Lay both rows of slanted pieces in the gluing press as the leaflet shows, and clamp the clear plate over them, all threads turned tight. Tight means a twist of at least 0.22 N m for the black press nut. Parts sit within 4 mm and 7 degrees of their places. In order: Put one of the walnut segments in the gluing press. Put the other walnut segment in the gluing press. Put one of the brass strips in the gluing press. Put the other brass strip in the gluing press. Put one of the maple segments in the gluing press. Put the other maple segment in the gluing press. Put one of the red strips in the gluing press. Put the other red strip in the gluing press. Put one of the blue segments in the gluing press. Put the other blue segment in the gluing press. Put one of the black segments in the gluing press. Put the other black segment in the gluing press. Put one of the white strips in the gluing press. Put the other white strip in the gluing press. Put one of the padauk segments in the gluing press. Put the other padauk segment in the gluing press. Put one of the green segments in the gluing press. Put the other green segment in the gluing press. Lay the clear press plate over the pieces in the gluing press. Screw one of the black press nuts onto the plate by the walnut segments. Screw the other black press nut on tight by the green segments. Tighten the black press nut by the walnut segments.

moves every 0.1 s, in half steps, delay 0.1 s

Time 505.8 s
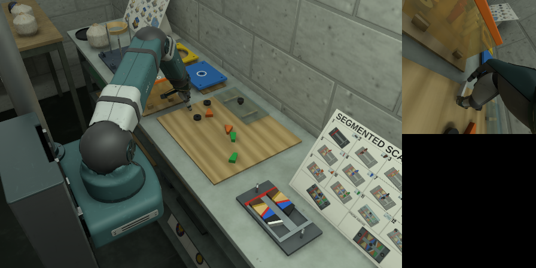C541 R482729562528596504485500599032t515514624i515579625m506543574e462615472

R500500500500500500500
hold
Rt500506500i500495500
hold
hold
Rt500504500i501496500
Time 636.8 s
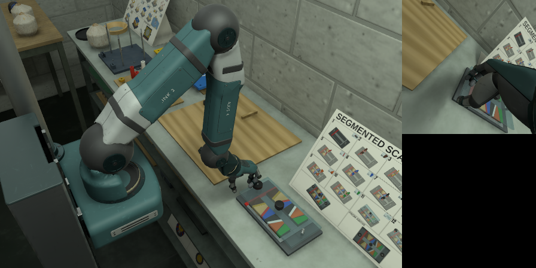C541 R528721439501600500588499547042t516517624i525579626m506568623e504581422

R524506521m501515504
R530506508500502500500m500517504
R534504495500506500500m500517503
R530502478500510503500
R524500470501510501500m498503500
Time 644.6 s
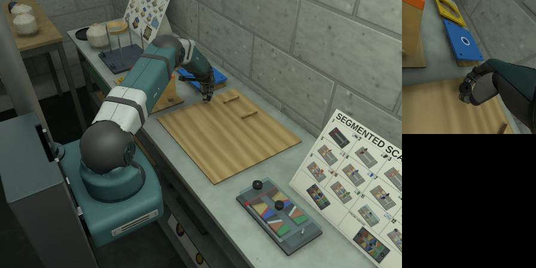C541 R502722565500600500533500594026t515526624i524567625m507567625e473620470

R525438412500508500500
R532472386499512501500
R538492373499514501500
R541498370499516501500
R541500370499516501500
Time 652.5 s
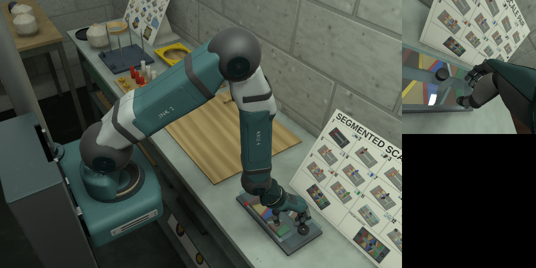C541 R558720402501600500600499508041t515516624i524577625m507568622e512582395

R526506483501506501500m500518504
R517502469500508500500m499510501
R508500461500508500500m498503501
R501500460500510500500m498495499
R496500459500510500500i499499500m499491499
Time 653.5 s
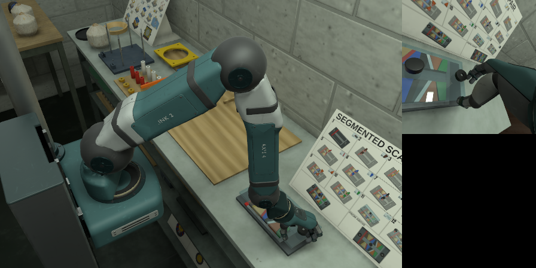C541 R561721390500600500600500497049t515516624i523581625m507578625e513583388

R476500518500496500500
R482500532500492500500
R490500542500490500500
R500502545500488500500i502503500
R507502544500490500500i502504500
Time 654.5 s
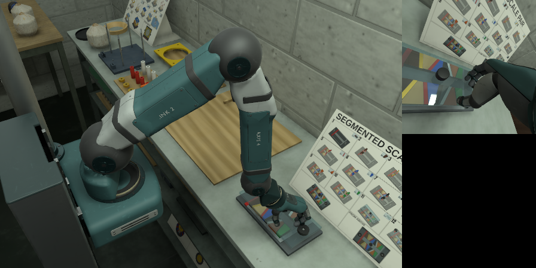C541 R558721403501600500600499508041t515516624i524576625m507568622e512582395

R526504483500506500500m500518504
R518502468500508500500m499512502
R511500461500510500500m498504500
R502500459500510500500m498496499
R495502458500510500500m499491499
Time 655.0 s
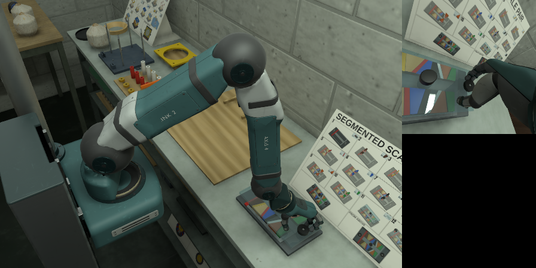C541 R564721398500600500600500503052t515516624i525579625m507588627e514583392

R485502463499508501500i498495500m500491499
R479500473499506501500i498493499
R474500484i498491499
R471500496i499491499
R472500507500498500500i500492500
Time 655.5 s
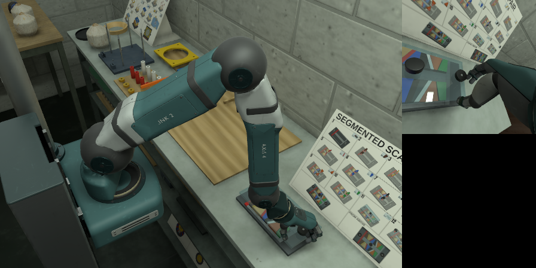C541 R561722390500600500600500497049t515516624i523581625m507578626e513583388

R476500518500496500500i501494500
R482500532500492500500
R491500540500490500500
R500502543500490500500i501503501
R507502544500490500500i501504500
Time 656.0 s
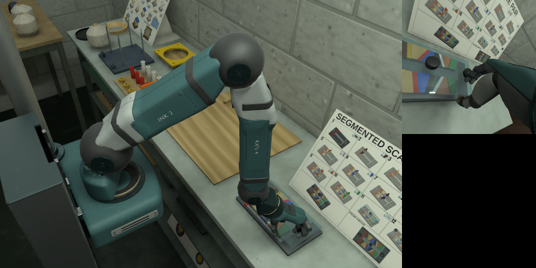C541 R555721395501600500600499501043t515516624i523572625m506576625e513582391

R514504542500490503500i500505500
R520506534500492503500m501509502
R527506521m501512503
R529506510m501514503
R530506497500502500500m501517504
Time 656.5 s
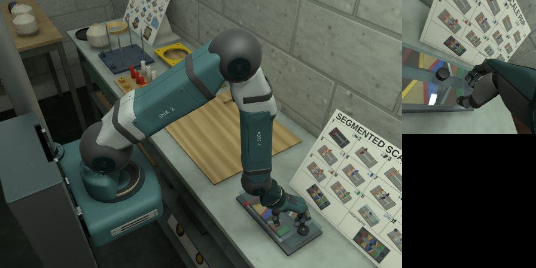C541 R558721403500600500600500507041t515516624i524577625m507568622e513582395

R529504483500504500500m500519504
R521504468501508501500m499516503
R511502461501510501500
R503500476m498497500
Rm499491499
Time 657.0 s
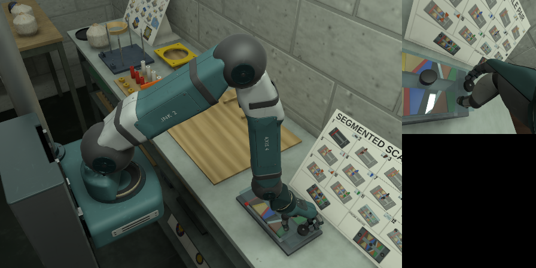C541 R564722398500600500600500503052t515516624i524579625m507588626e514584392

Ri499497500m499490499
Ri499496500
Rm500495499
Ri499496500m500495499
R496500496i499496500m500494499
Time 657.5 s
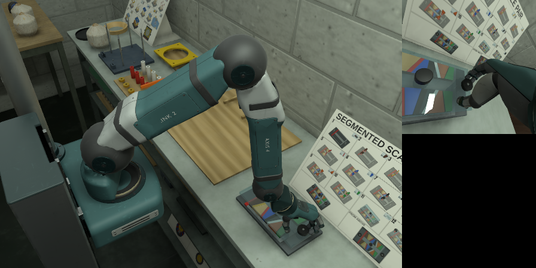C541 R564722397500600500600500502049t515516624i524579625m506581626e514584392

Ri499495500
Rm500494499
Rm500494498
R496500499i498494499m500493498
R501500499
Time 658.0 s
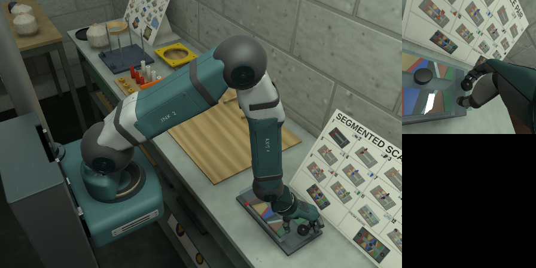C541 R564722397500600500600500502048t515516624i524579626m506579626e514584392

R504500493500502500500i498494499
R500500470500506500500
R489500450500512500500m501496499
R470500452500510500500m501501500
R456498471500506500500m500504501
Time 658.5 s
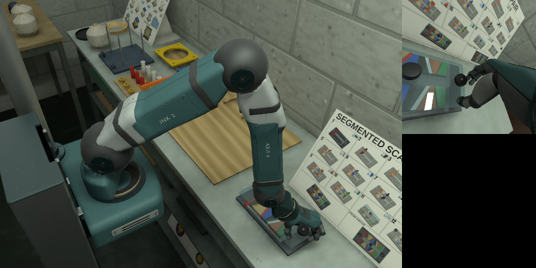C541 R564722390500600500600500496043t515516624i523575625m507573624e514584389

R453498498500500500500i501502500
R460500518500496500500i501504500
R481502518
R501500514500496500500
R506500524500492500500
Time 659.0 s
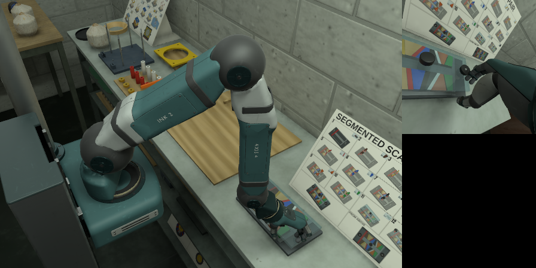C541 R555722391500600500600500497046t515516624i523577625m506577625e513582388

R502500537500490500500
R504500544500490500500i501504501
R508502545500490500500i502506501
R514504539500490503500i502504501m501506501
R520504531i501501500m502510503
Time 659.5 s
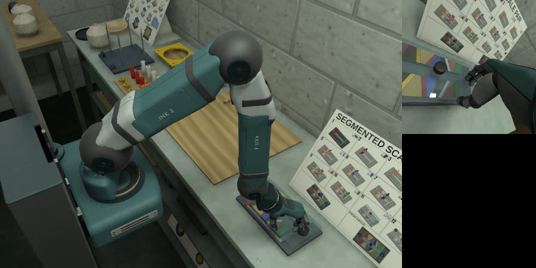C541 R556721400501600500600499505043t515516624i524578625m505569623e513582393

R527506518500496500500i500499500m501512504
R530506508500498500500m501514504
R531506495501502501500m500516504
R529506483501506501500m500519505
R521504468501508501500m500518503
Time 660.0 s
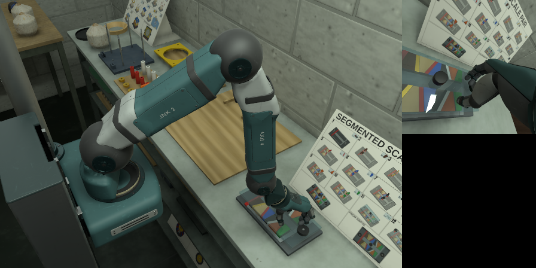C541 R561722403500600500600500507045t515516624i524578625m509575625e513583395

R512502457500510500500m498509501
R504500471m498498499
Rm499491499
Ri497497500m499490499
hold
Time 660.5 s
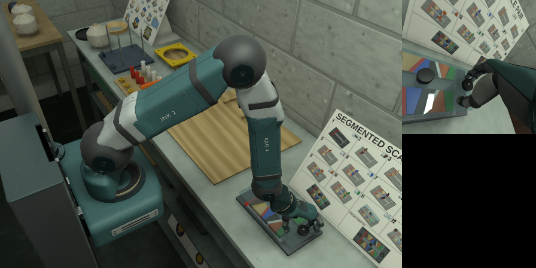C541 R564722397501600500600499503051t515516624i526579625m507584626e514584392

Ri497497500m500493499
Rm500493498
Ri497496499m500492498
Rm500492498
Ri497496499m500491498
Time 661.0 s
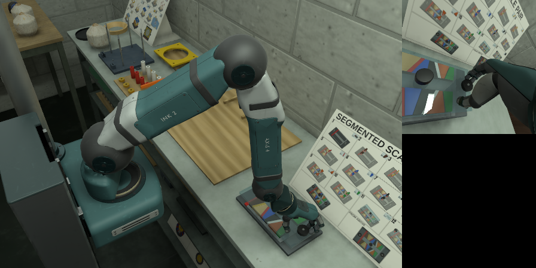C541 R564722397501600500600499503049t515516624i524579625m506581626e514584392

Rm500491498
R497500495499500501500t500504500i499498500m500496499
R507502495493490502500t501509500i499495500m500494499
R518502498484480499500t502523496i499489499m500488497
R516502501477468496500t503534489i498482497m500483495
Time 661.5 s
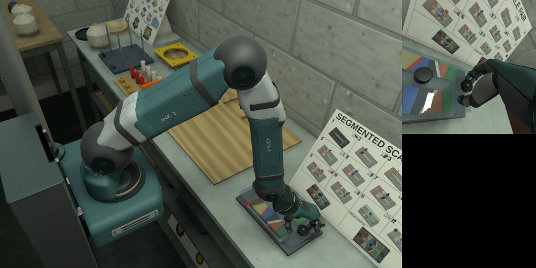C541 R566722397500600496600500508041t516521624i523576625m506577625e514584392

R504502504471458493500
R500500506467454489500t498489502i501502501m500503502
R500500506468456488500t497486503i501503501m500504503
R500502503480472493500t495484502m500505503
R499502501t497491501m500502501
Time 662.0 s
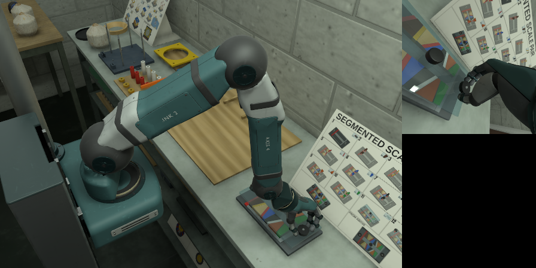C541 R567722397514595472590499543036t516521625i523572625m506573626e515585394

Rt500500499i501503500
R499504501500500500500t501504499i501503500m500499499
hold
R500502500t500502500
Ri501503501
hold
Ri501503501
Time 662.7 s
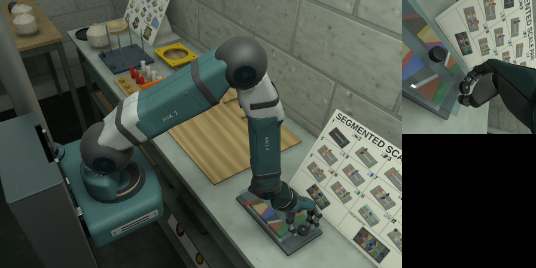C541 R567722397515594471589500545038t515520624i524573625m506573625e515585394

hold
Rt500506500i501495500m500494500
Rt500512500i500488500m500488500
R500504500499498501500t500512500i500487500m500488500
Rt500503499i499497499m500499499
R499506499t502518494i498493497m500494496
Rt504533487i498486494m499487493
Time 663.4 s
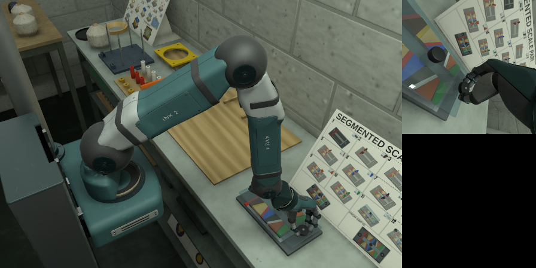C541 R568722397516594471589500546027t515525625i524567627m506566626e515585394

R499504499503504503500t505539483i498481493m499483492
R500502497513518506500t506537484
R501502496523532510500t507538483i497480494m500482492
R503500494529540510500
R503500494529542510500
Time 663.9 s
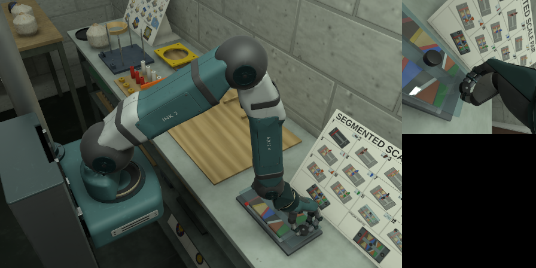C541 R567722397509597478594499535023t512528624i524566625m506566624e515585394

R503502494529540507500
R501502493529540504500
R500502494528542501500t509539482
R500502494528542498500
R498502496530542497500
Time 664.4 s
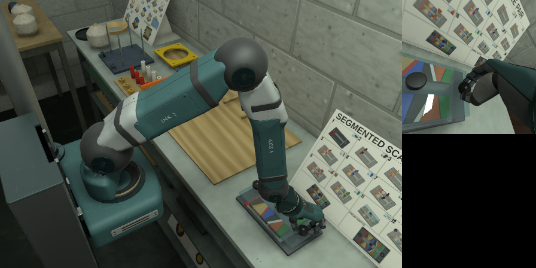C541 R568722396500600503600500498023t512528624i524566626m506565624e515585391

R498504496529542494500
R497504495531542493500t511538482i497480492
R497504495529538491500
R499504499519524493500
R500502500508510497500
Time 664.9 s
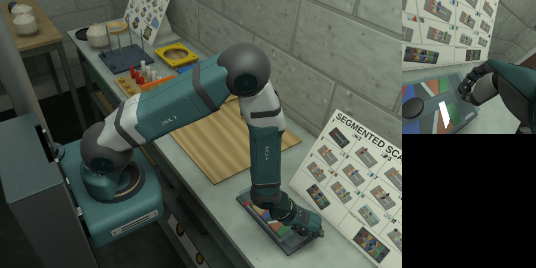C541 R567722396511596527593500463022t511528624i524566626m506565624e516587389

hold
Rt512538482m499483494
hold
hold
R500500500500500500500
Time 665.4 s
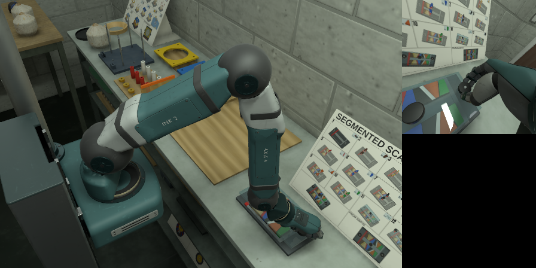C541 R567722396513595530591500459022t512528624i524567626m506565624e516587389

hold
hold
hold
R500500500500500500500
Rt512538482i496478492
hold
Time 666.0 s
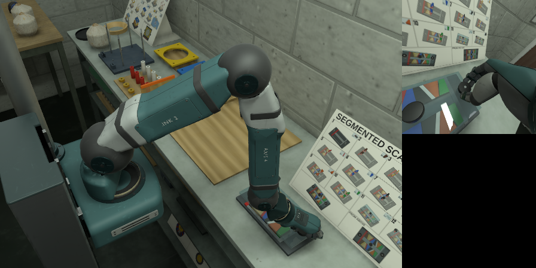C541 R567722396513595529592500460023t513529624i524567626m506565624e516587389

hold
R501502501503504500500t508528489i498484494m499488496
R503502503504506498500t502509498i500495499m500497499
Rt499499500i501501500m500501500
R503502503497496500500t500497500i500504500m501504500
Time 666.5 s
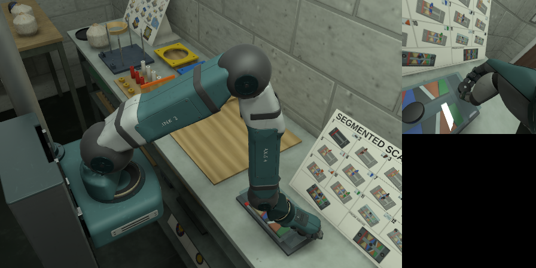C541 R567722396514594530591500459024t514527624i524567626m506565624e516587389

R505502507475468507500t500495500i500506500m500506501
R505500510453438514500t502493500i500507500m500510501
R502498510444424509500t502493500i500503500m500508501
R499498510443420500500t501497501m500502501
R499500510443420492500
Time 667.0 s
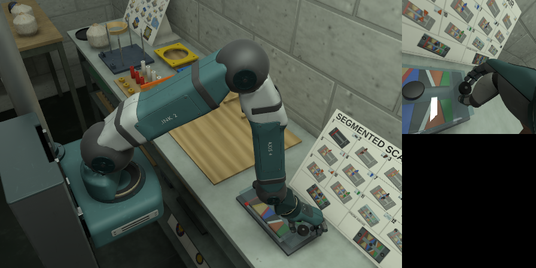C541 R567722396501600504600499496040t515520624i524575626m506575625e515585391

R496502510447426487500t500502500
R495502506467454489500
hold
hold
Ri501499499
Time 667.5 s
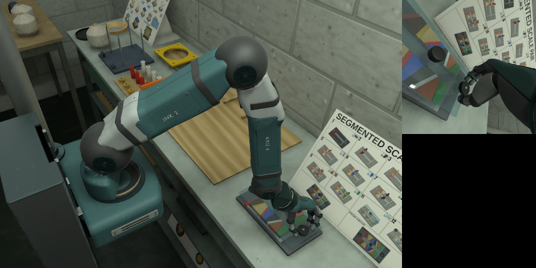C541 R568722397516594471589499545038t515520624i523574626m506573625e515586394

hold
hold
Ri501498500
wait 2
R499502501499500501500t500511500i500489500m500488500
R497502500499498501500i500488500
Rt500511500i500488500m500489500
R496504502t500501500i500498500m500499500
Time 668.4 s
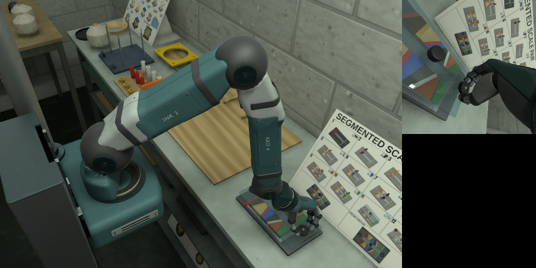C541 R568722397516594470589500546027t515526625i524569626m506566626e515586394

R496504502501502501500t501515495i499492497m500492496
R497504500503504503500t503530488i498485494m499485492
R499504499513518506500t505541481i497479492m499480489
R500502497525532511500t506539482m499481490
R501500496529540513500t508539482m499481491
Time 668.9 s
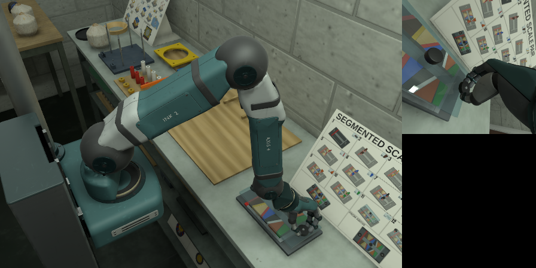C541 R568722397511596475592499538022t512528624i524566625m506564625e515585394

R500500494529542510500
R500500492530542505500t512539482m500480491
R500500492529542504500
R498500493530542503500
R498502493530544500500t515539482
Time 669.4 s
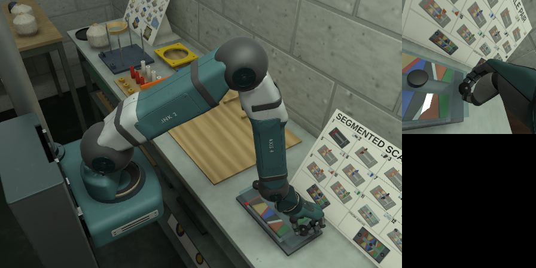C541 R568722397500600500600500503021t507528623i524565625m507565625e515585392

R497502492530544497500
R495502493531542495500t519539482
R495504493531542493500
R495504493531540490500
R496504496521528495500t520538482i497480493m498478490
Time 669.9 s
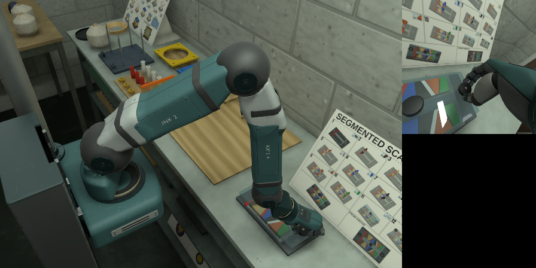C541 R568722396510596525594499466021t506529623i524565625m507566625e515586390

R497504497510512498500t521538482m498477490
hold
Rt522538482i496480492
hold
Rt523537482i495480492
R501500501500500500500
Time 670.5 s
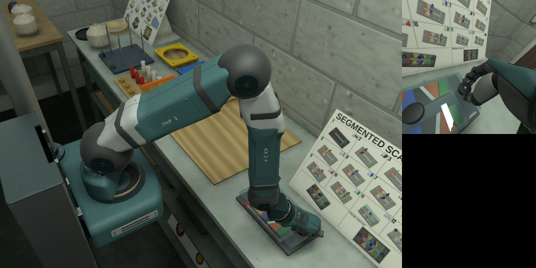C541 R567722396514595530591500460021t507530623i526566626m509566625e516587389

hold
hold
hold
R500502500504504498500t520533486i496482493m497480491
R500504500506506500500t510514497i498492498m498491497
Rt500499500i500501500m500501500
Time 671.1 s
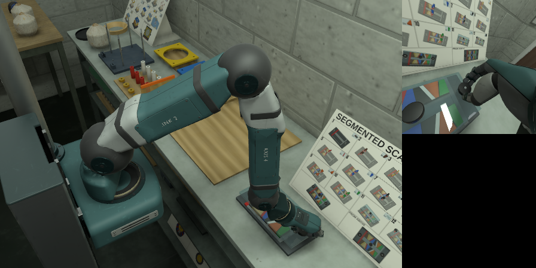C541 R567722396513595529592499460022t508529623i525566626m509566625e516587389

R500504500499498501500t500497500i500503500m501502500
R502504504475470507500t501495500i500505500m501504500
R505500507454438513500t505490501i500508500m500508500
R505498510444424509500t507491501i499506500m499508500
R500498508445422502500t506496501i499502500m498503500
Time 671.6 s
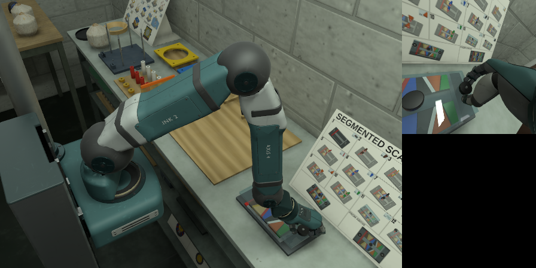C541 R568722396504599514598499482033t508524623i525572626m509571625e515586390

R498500509443422492500t504500500m498499500
R495502509445426486500
R496502507467454489500
R497502503487484496500t501501500i500499499
hold
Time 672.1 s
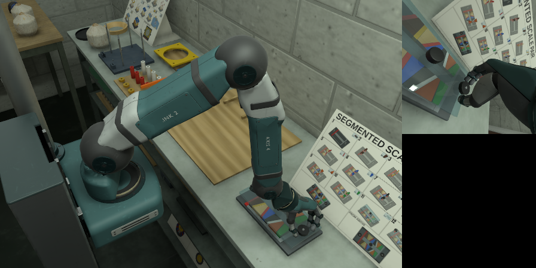C541 R568722397515595471590500544039t514520624i523574626m507574625e515585394

Ri501499499
R499502501i501499500
hold
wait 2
R499502501500500500500t500511500i500489500m500488500
hold
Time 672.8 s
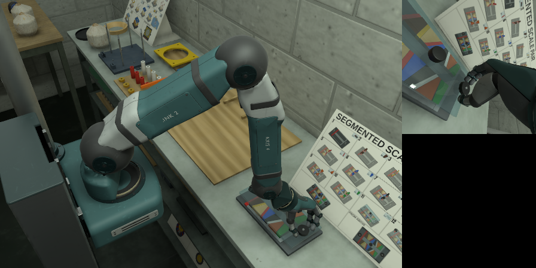C541 R567722397515594471589500546038t515521624i524573625m506574625e515586394

Rt500511500i500489500m500488500
Rt501506498i499499499m500499498
Rt502522493i498492497m499492495
R500504497503504503500t504535485i497485494m499485492
R501502496513518506500t505537484i498482494m499483492
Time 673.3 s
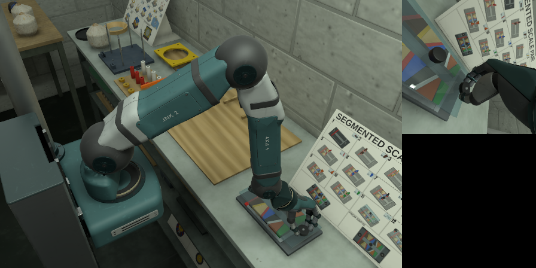C541 R567722397515595471589500545025t515527624i523567625m506567625e515586395

R504500496523532510500t505538483i498480493m499480491
R504500493528538511500
R504500493527540508500
R504500490527540506500t509538483
R502500489529542504500t512539482i497484494
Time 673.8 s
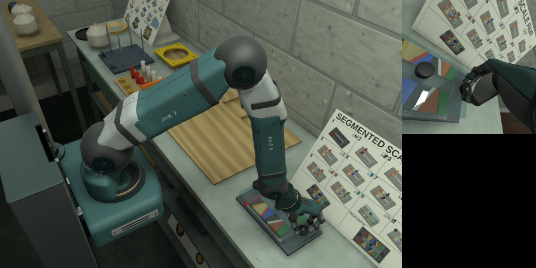C541 R568722398502599490598500517023t509527624i525564625m506567624e515585393

R499500489528542501500
R499500489528542498500
R499500489530542497500t517537483i495483493m500479491
R499500489529542494500
R497502489531542493500t521536483i495482493
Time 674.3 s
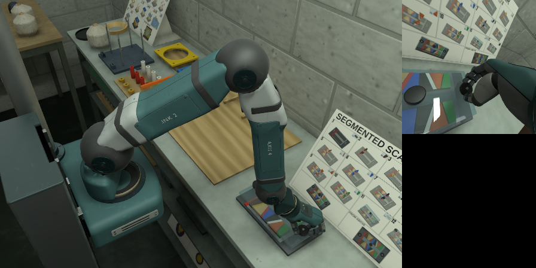C541 R568722397504599516598500480020t504531622i525564625m507567624e515585391

R497502492529538491500
R497502495519524493500t523535484i496481493
hold
Rt526534484i496480492m497478490
hold
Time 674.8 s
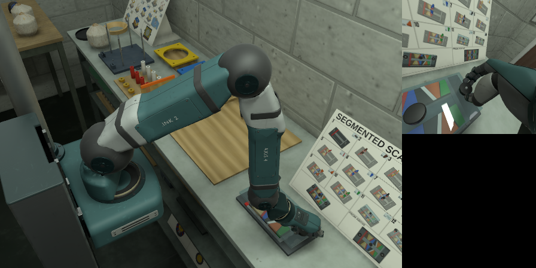C541 R567722397513594530591500459019t503532621i525565625m508567625e516587390

Rt527535483i496479492
hold
R500500500500500500500
Ri494478491
R501500501
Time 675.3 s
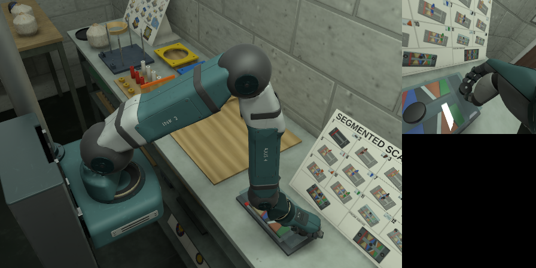C541 R567722397513595530592500460019t505532622i526565625m506567625e516587390

hold
hold
hold
R500502497501504499500t516528490i498483494m500484494
R500502497503504500500t508510498i499494498m500494498
R500502497t500499500i500501500m500501500
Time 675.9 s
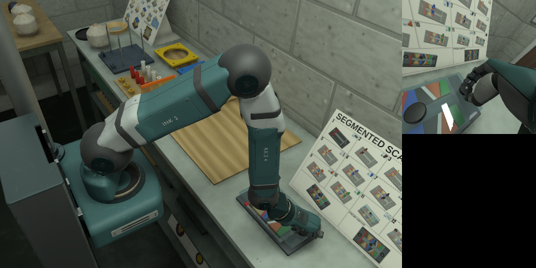C541 R567722397514594530592500460020t504531622i523566625m505567625e516587390

R500502497496496502500t501497500i499503500m500503500
R503502500475468507500t502495500i499505500m500505500
R506500505452438511500t507489502i500508500m500508500
R505498507444424509500t510489502m501506500
R500498508444422503500t509494502i501502500m501501500
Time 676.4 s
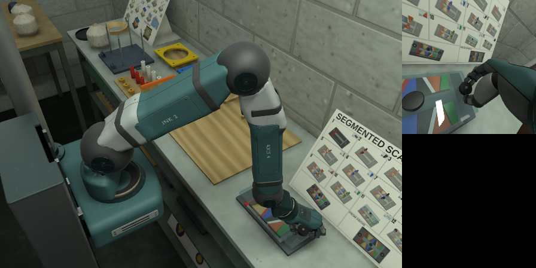C541 R568722397504599514598499482032t505526622i522572626m505573625e515586391

R498500509443422492500
R495502509447426485500
R496502507467454489500t501501500
R497502506487484496500i501499500
R499502501497496500500
